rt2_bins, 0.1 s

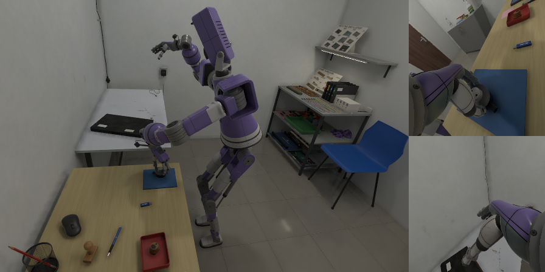R 390 -461 555, 74 8 -67, 31 -92 23, 96, tips 15 -12 123, 21 106 124, 4 106 125, -13 107 122. L 390 127 40, -1 1 -100, 70 -72 -1, 51, tips 14 -13 124, 24 -79 125, 6 -80 125, -11 -43 55. Base. Camera 432 1118 847, -23 -84 -50, -97 21 10

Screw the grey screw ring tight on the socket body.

0 128 128 128 128 128 128 0 128 128 128 128 128 128 128 128 128 128 128 128 128 128 131 128 128 128 158 128 135 130 128 124 129 128 125 129 128 128 128 128 128 128
